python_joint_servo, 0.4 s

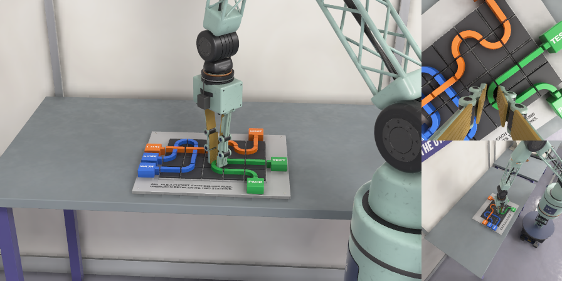R joints 47 42 123 -1 15 88, 463 -465 46, 0 0 -100, -71 70 0, 25. Torso joints 164. Base. Camera 355 1166 926, 7 -89 -45, -100 -8 0
arm.servo_j([0.819, 0.731, 2.142, -0.012, 0.269, 1.539])
arm.gripper.move(0.025)
torso.move(0.164)
base.move(0.000, 0.000, 0.000)

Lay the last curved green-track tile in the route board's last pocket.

arm.servo_j([0.820, 0.659, 2.137, -0.009, 0.346, 1.535])
